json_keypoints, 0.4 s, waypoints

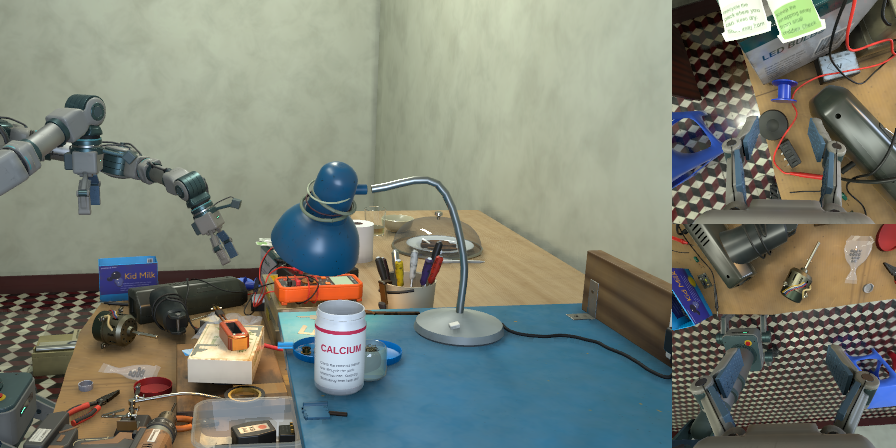R 421 -309 963, 0 0 -100, 0 -100 0, 96. L 716 24 762, 47 -14 -87, -27 -96 0, 60. Base. Camera 772 -2019 1323, 11 97 -22, 99 -11 2
{"right": {"points": [421.4, -309.5, 1083.3, 421.1, -251.4, 963.3, 421.1, -367.4, 963.3]}, "left": {"points": [659.4, 40.2, 866.7, 705.3, -14.9, 762.3, 727.3, 62.5, 762.2]}, "base": [0.0, 0.0, 0.000]}

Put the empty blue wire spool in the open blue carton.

{"right": {"points": [421.0, -308.9, 1083.2, 420.9, -250.9, 963.3, 420.9, -366.9, 963.2]}, "left": {"points": [662.4, 40.3, 862.3, 709.6, -15.3, 758.8, 731.8, 62.1, 758.7]}}
